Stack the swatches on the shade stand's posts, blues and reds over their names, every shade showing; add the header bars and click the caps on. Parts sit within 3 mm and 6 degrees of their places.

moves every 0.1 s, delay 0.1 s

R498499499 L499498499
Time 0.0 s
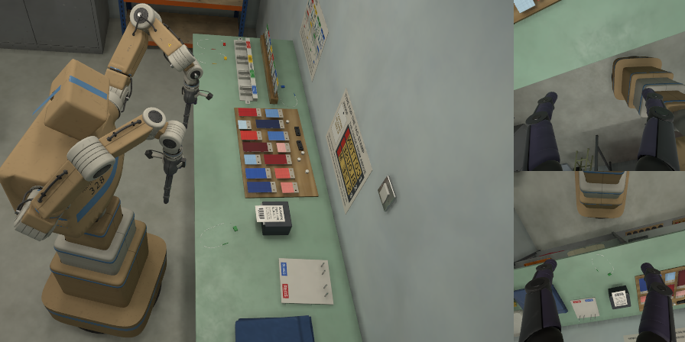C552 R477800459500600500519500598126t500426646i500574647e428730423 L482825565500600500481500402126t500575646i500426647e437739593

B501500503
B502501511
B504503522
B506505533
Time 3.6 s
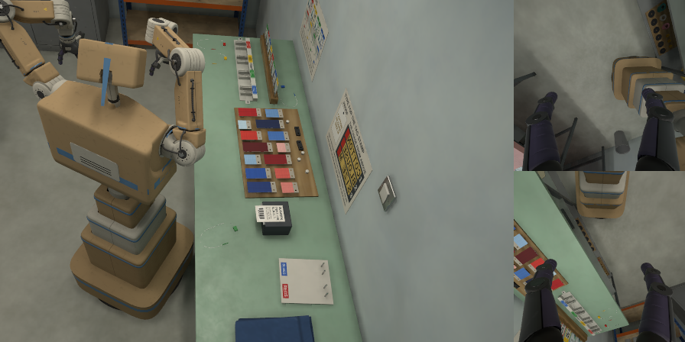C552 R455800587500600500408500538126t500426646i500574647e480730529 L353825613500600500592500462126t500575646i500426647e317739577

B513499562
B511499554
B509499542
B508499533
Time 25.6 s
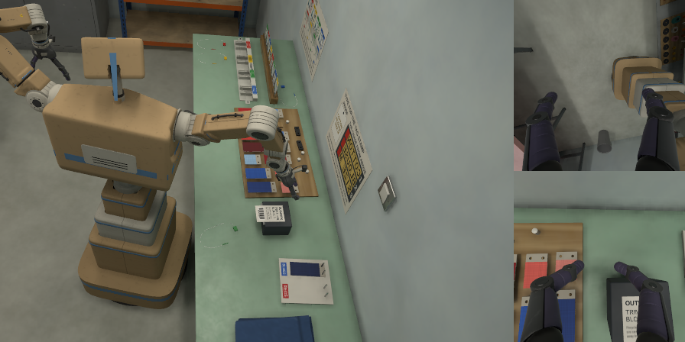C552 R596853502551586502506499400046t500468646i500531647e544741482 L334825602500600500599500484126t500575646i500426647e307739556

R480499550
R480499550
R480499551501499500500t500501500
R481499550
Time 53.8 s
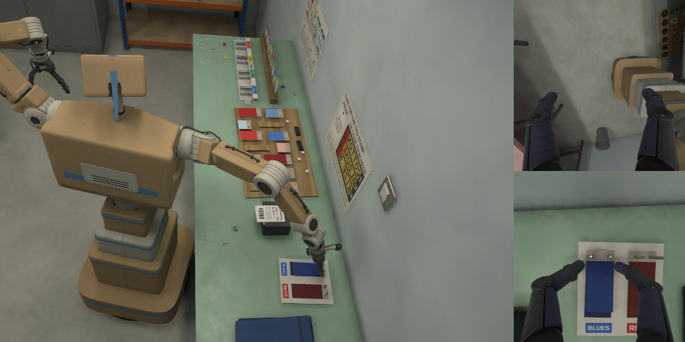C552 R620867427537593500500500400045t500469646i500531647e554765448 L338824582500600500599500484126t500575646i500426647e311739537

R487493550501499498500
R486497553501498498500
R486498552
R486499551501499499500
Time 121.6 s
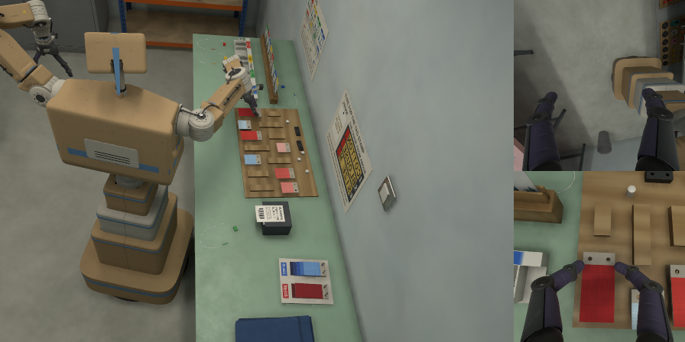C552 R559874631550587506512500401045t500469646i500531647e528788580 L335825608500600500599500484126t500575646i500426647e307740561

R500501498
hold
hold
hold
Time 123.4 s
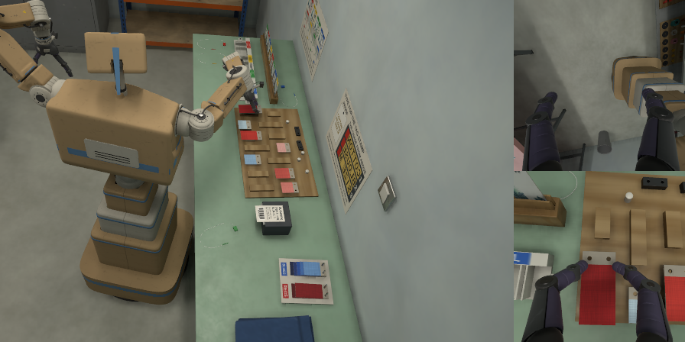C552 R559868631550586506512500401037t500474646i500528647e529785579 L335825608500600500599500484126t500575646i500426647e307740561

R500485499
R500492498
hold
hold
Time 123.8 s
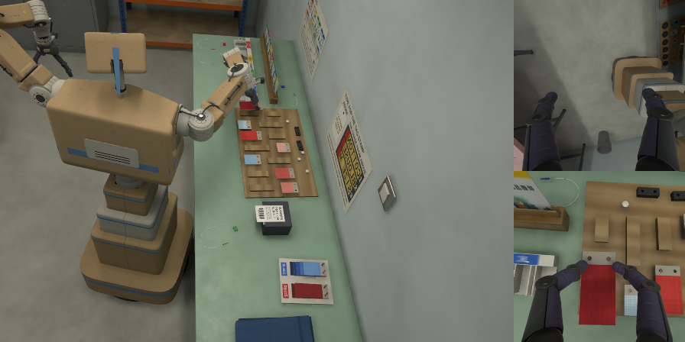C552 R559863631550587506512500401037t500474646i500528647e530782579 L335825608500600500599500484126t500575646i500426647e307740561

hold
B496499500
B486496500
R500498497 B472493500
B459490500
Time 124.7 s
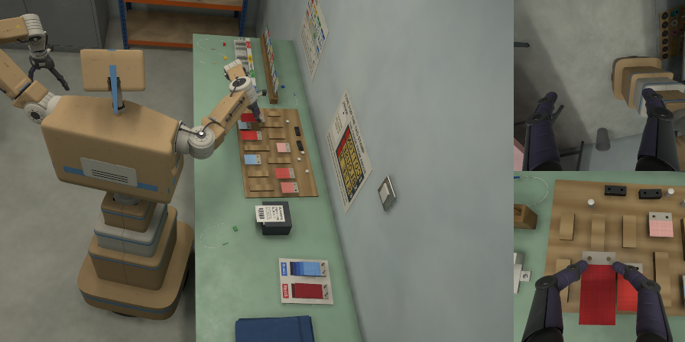C552 R561863607550587506512500401037t500474646i500528647e532781555 L337824584500600500599500484126t500575646i500426647e309740537

B464490500
B479494500
hold
hold
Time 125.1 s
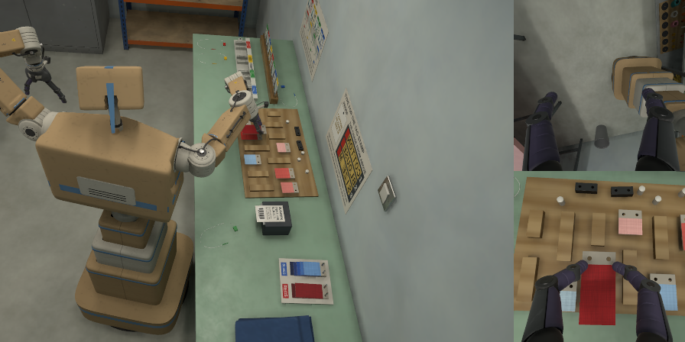C552 R562863591550587506512500401037t500474646i500528647e533782540 L338824568500600500599500484126t500575646i500426647e311740523

hold
hold
hold
hold
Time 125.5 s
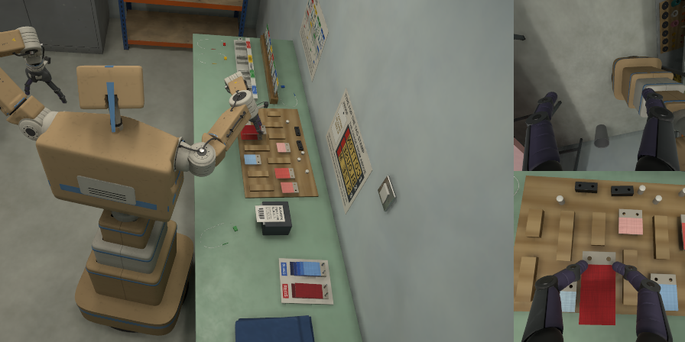C552 R562863592550587506512500401037t500474646i500528647e533782539 L338825568500600500599500484126t500575646i500426647e311740522

hold
R506499493
R514499486
R522498479
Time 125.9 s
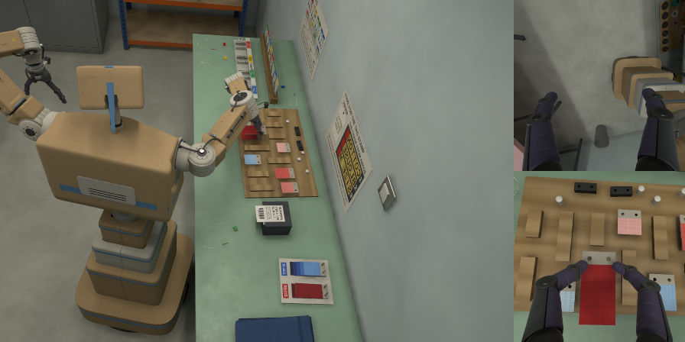C552 R563863590550586506512500401037t500474646i500528647e535781538 L338825568500600500599500484126t500575646i500426647e311740522

R528499472
R534499467500501500500
R538499464
R540499462
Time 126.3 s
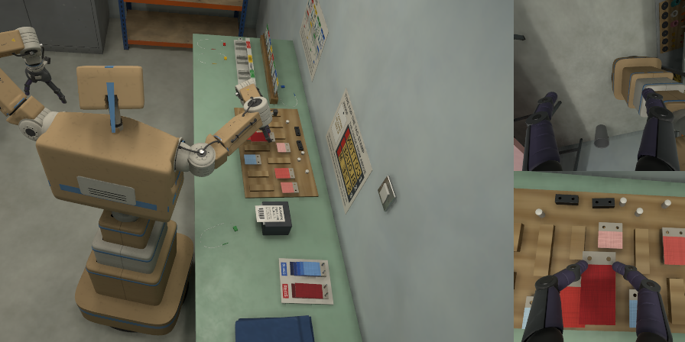C552 R574863579550586506512500401037t500474646i500528647e548779528 L338825568500600500599500484126t500575646i500426647e311740522

R540499461
R539498460500501500500
R538499460
R537499459499501500500
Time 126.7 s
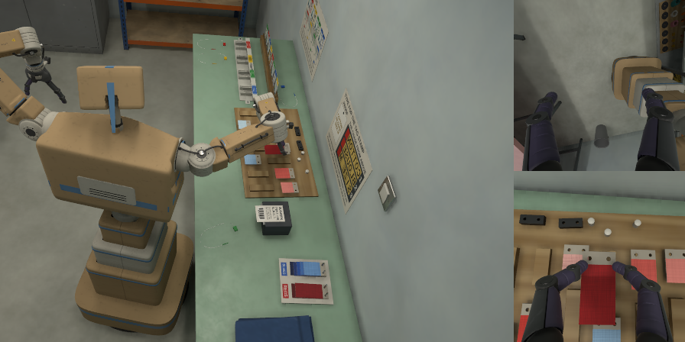C552 R591863562550586506511500401037t500474646i500528647e562779511 L338825568500600500599500484126t500575646i500426647e311740522

R537498458
R535498458500501500500
R535499457
R533499456500501499500
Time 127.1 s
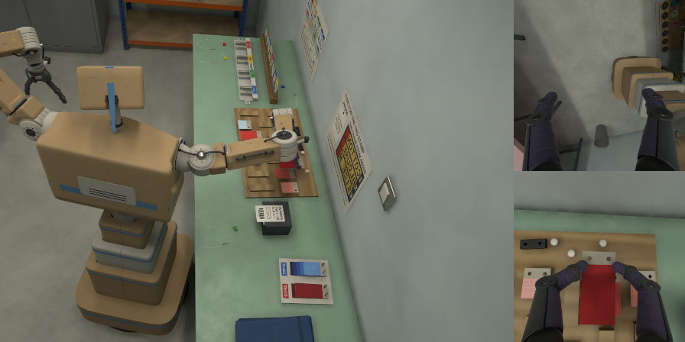C552 R606863543549587505510500400037t500474646i500528647e570781492 L339825568500600500599500484126t500575646i500426647e311740522

R532498455
R530498453500501499500
R527498453
R525498452500501500500
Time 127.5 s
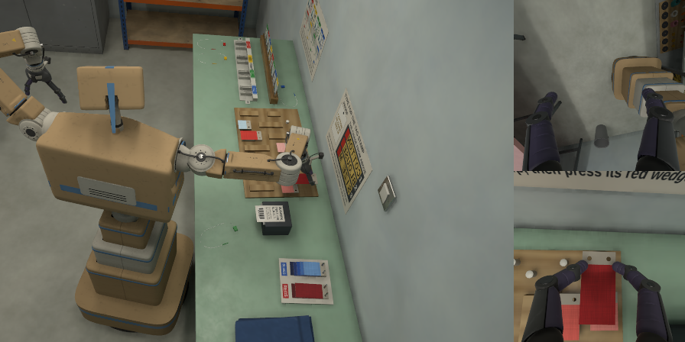C552 R619863523550587504509500400037t500474646i500528647e572788471 L339825568500600500599500484126t500575646i500426647e311740522

R523499451
R521499448
R518498448500501499500
R515498447
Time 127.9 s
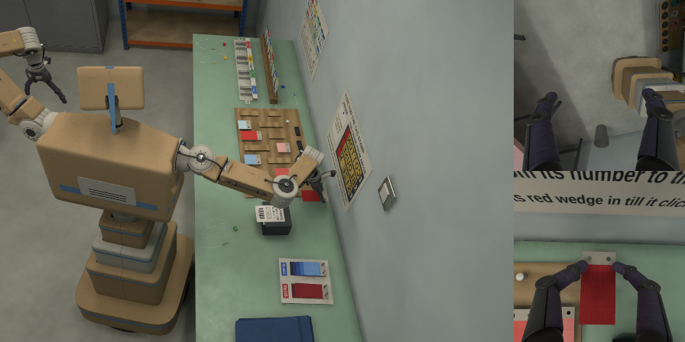C552 R628864504549587504508500400037t500474646i500528647e568796453 L339825568500600500599500484126t500575646i500426647e311740522

R513499446499501499500e487499466
R510498445499501499500
R506497446500501499500
R503498444e481504470
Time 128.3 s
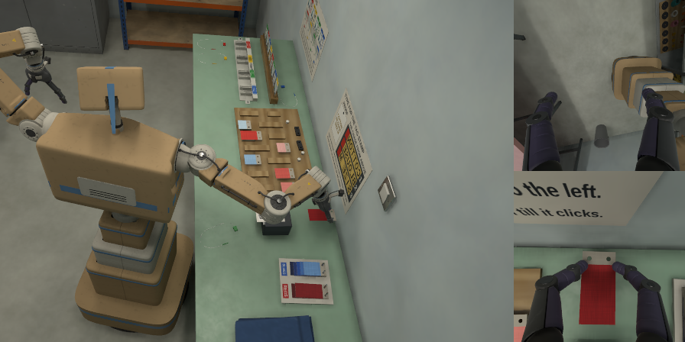C552 R634864478550587503507499400037t500474646i500528647e561797439 L339825568500600500599500484126t500575646i500426647e311740522

R501499445500501500500
R498499445e481491473
R496499445500501499500e481480474
R494498445500501499500e481476475
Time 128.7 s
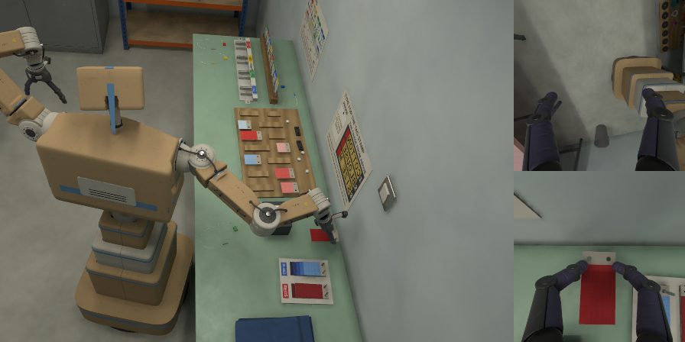C552 R633864454549587503506500400037t500474646i500528647e552797426 L339825568500600500599500484126t500575646i500426647e311740522

R492498445500501499500e481475479
R490498445e482473483
R489499445500501500500e484476487
R488499446e485479490
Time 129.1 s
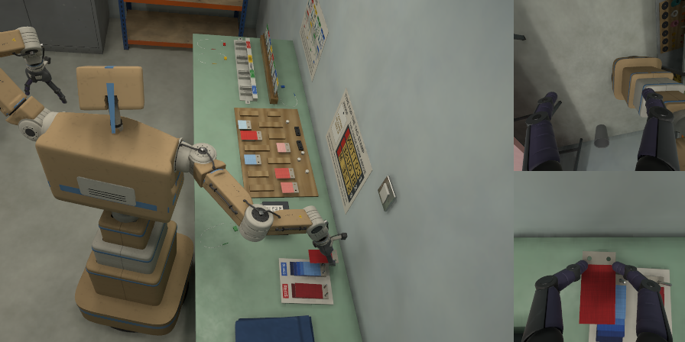C552 R629864431550587502505500400037t500474646i500528647e544786417 L339825568500600500599500484126t500575646i500426647e311739523

R488500449e490482494
R489502456500501500500e492488496
R491504465e496494498
R493506478e498498499
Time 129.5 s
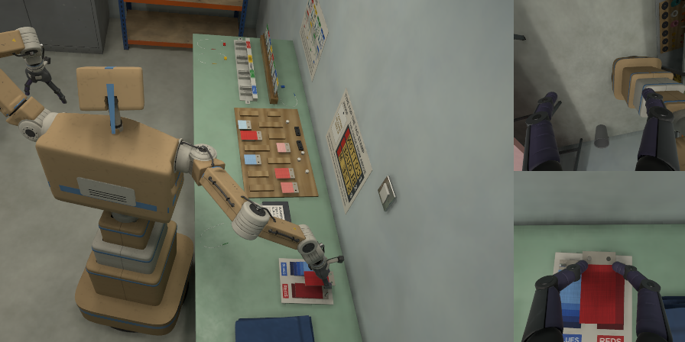C552 R624864409550587501503500400037t500474646i500528647e539778415 L339825568500600500599500484126t500575646i500426647e311740522

R494506488e499501499
R496504495e499502499
Re500500500
hold
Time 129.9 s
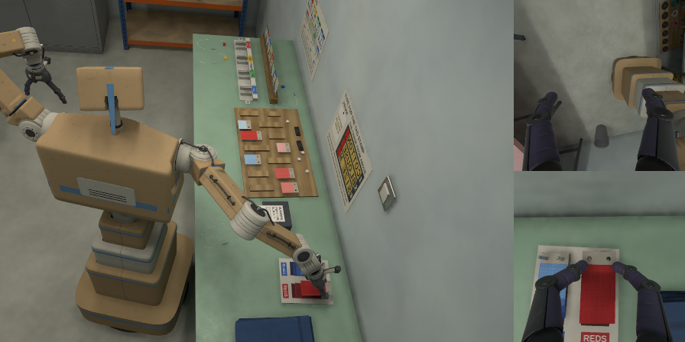C552 R621867403550587501503500400037t500474646i500528647e538778414 L339825568500600500599500484126t500575646i500426647e311740522

hold
hold
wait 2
R499498501
hold
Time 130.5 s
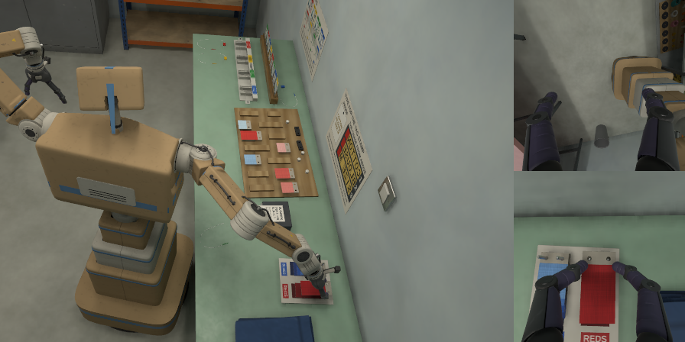C552 R621867403550587501503500400037t500474646i500528647e538778414 L339825568500600500599500484126t500575646i500426647e311740522

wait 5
R499499500
R499500500500501500500
R499502500500502500500
R499504500e502500502
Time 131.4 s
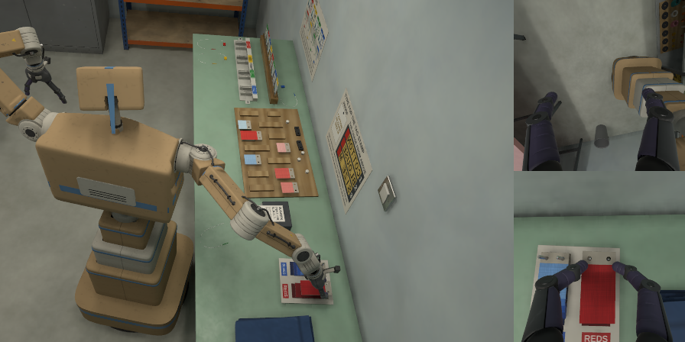C552 R621868403550587501502500400037t500474646i500528647e538778414 L339825568500600500599500484126t500575646i500426647e311740522

R499504500e502500502
R499504500e502502501
R499504500e502502501
R499504500e502502501
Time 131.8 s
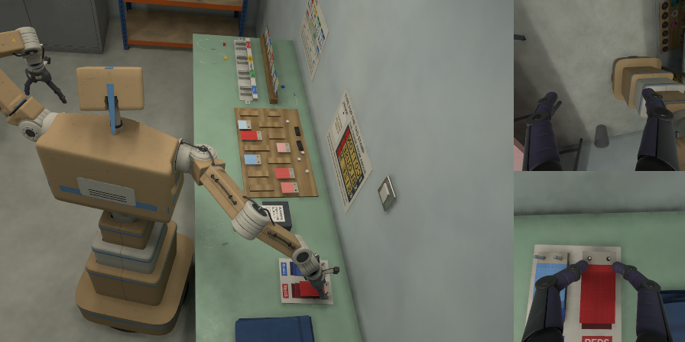C552 R621870403550587500501500400037t500474646i500528647e539778415 L339824568500600500599500484126t500575646i500426647e311740522

R499504500e502503501
R500504500e501503501
R500504500e502504501
R499505500e502503501
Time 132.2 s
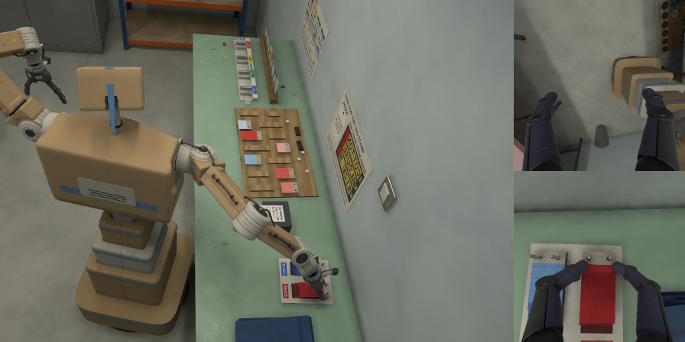C552 R621872403550587500501500400037t500474646i500528647e540780415 L339825568500600500599500484126t500575646i500426647e311740522

R499505500e502501502
R499504500
R499504500
R499503500
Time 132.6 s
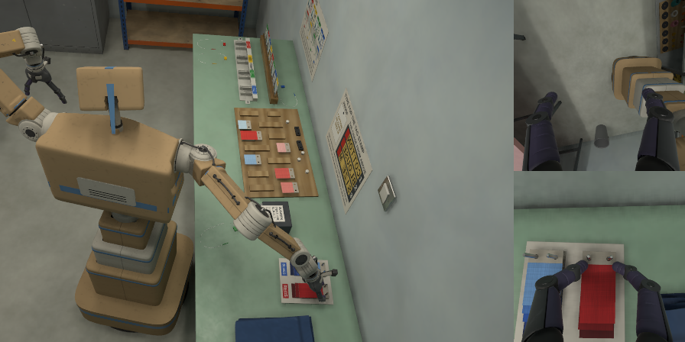C552 R621875403550587500501500400037t500474646i500528647e541781416 L339825568500600500599500484126t500575646i500426647e311740522

hold
R500499500
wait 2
Rt500526488i500460481
Rt500517494i500473490
Rt500502499i500492498
Rt500495500i500502500
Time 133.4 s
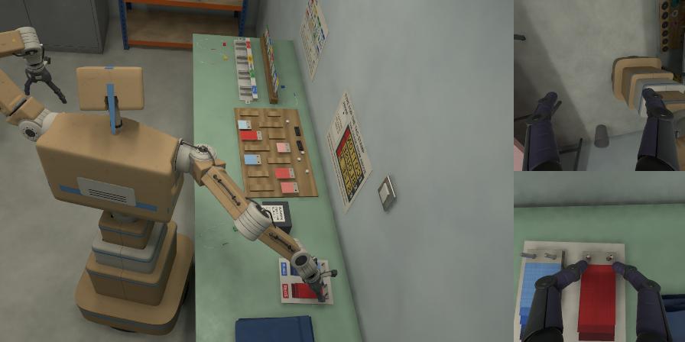C552 R621876403550587500501500400037t500474646i500528647e542782416 L339825568500600500599500484126t500575646i500426647e311740522

Rt500494500i500503500
Rt500494500i500504500
Rt500498500i500503500
Ri500501500
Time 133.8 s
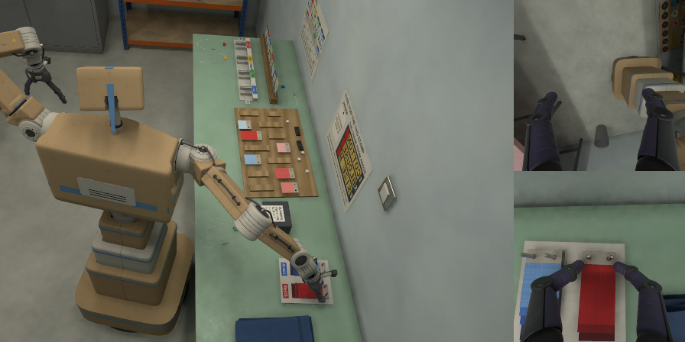C552 R621876403550587500501500400045t500468646i500530647e542782416 L339825568500600500599500484126t500575646i500426647e311740522

R499495499
R499488499
R500480502
R502472508
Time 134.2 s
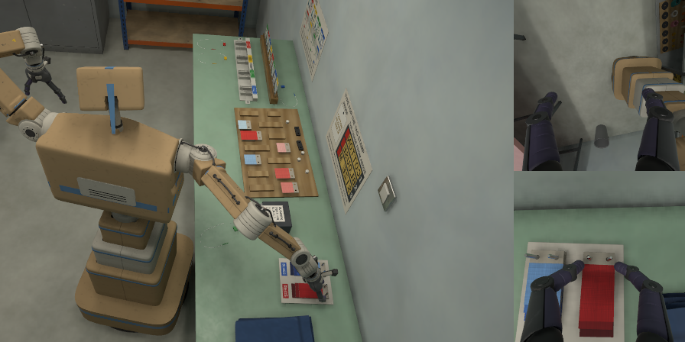C552 R621873403550587500501500400045t500469646i500531647e541780416 L339825568500600500599500484126t500575646i500426647e311740522

R503472520500499500500e503472509
R503480536e507474513
R502490548
R502496553500499500500
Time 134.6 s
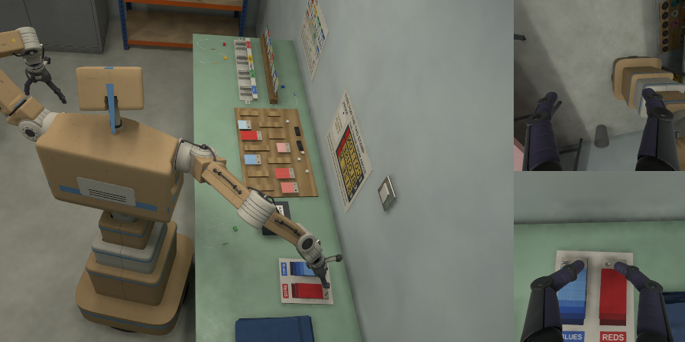C552 R623864415550587500502499400045t500469646i500531647e542769419 L338825568500600500599500484126t500575646i500426647e311739522

R501498554
R500499552501499500500
R499499552
R498499553500499500500e514502516
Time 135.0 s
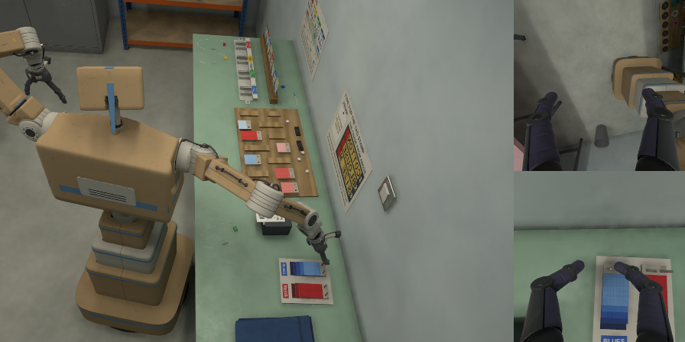C552 R625863438550587501503500400045t500469646i500531647e548765426 L339825568500600500599500484126t500575646i500426647e311740522

R497499553500499500500
R496498553
R494498553500499500500
R492499553
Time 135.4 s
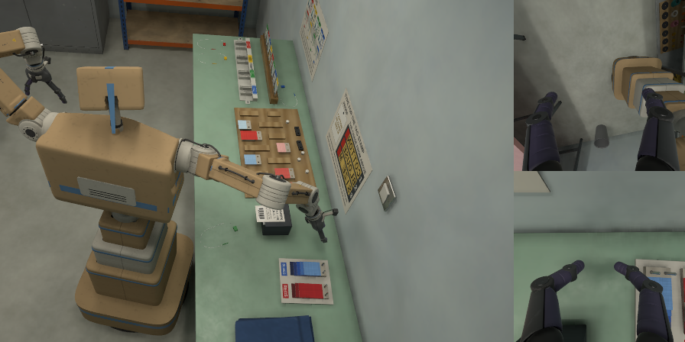C552 R625863462550587502504500400045t500469646i500531647e555766434 L339825568500600500599500484126t500575646i500426647e311740522

R490499552500499500500e515511521
R488498552501499499500
R487498551501499499500
R485499551500499500500
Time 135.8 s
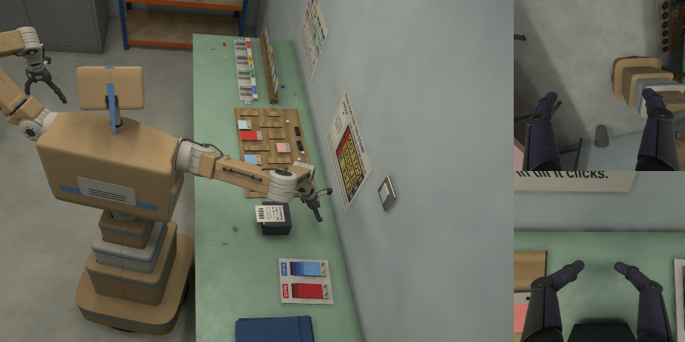C552 R621863485550586503506500400045t500469646i500531647e562770443 L339825568500600500599500484126t500575646i500426647e311740522

R482499551
R480499550500499500500
R479499549
R478499548
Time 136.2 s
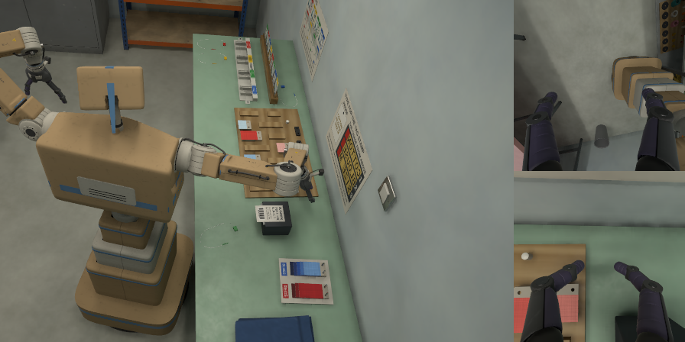C552 R615863507550587504507500400045t500469646i500531647e569778456 L339825568500600500599500484126t500575646i500426647e311740522

R479498542500499500500
R485498527
R490499515
R492499510
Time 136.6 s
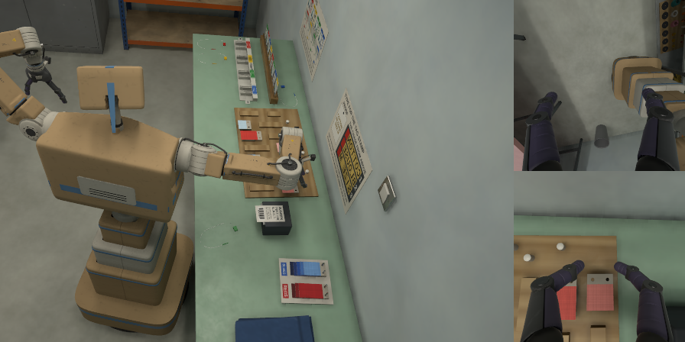C552 R609863523550587504508500400045t500469646i500531647e572788469 L339825568500600500599500484126t500575646i500426647e311740522

R492499511
R492499511e500506515
R492499511e499496515 Le501500502
R493498511e500494515
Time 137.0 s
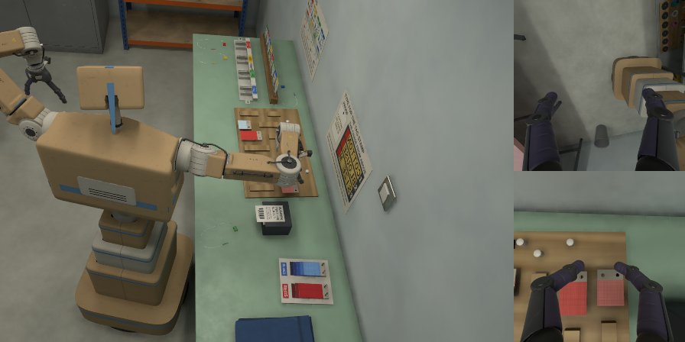C552 R605864528550587504508500400045t500469646i500531647e572791475 L339825568500600500599500484126t500575646i500426647e311739522

R488497519e498491524 Le501501502
R479497533500499500500e495490540
R472497541e490489549
R468498544e485488553 Le500500502
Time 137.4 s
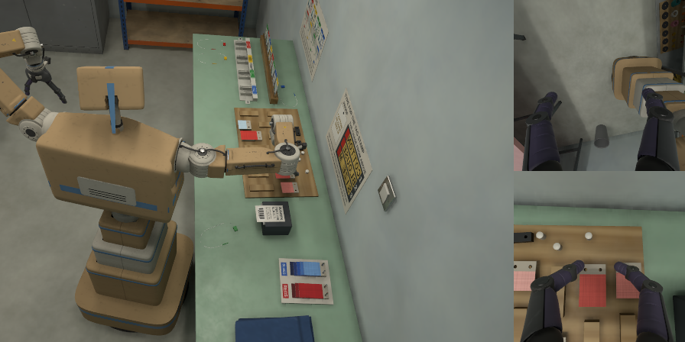C552 R599863540550587505509500400045t500469646i500531647e571788485 L339825568500600500599500484126t500575646i500426647e311740522

R467499542500499500500e479485551
R466499542e475485550
R466498542e469485551
R466498541500499500500e465487548
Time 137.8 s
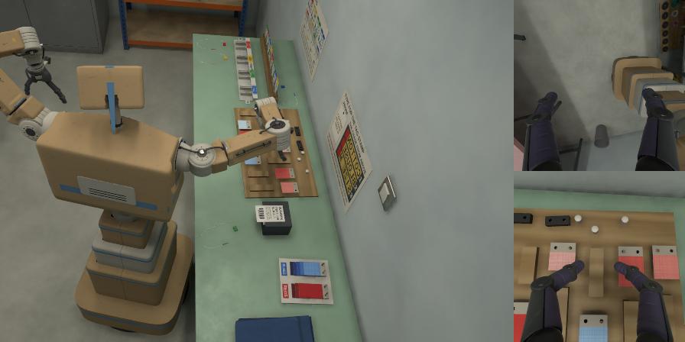C552 R586864559550587505510500400045t500469646i500531647e564782507 L339825568500600500599500484126t500575646i500426647e310740522

R466498539
R465498540501499500500
R465501539
R465505539
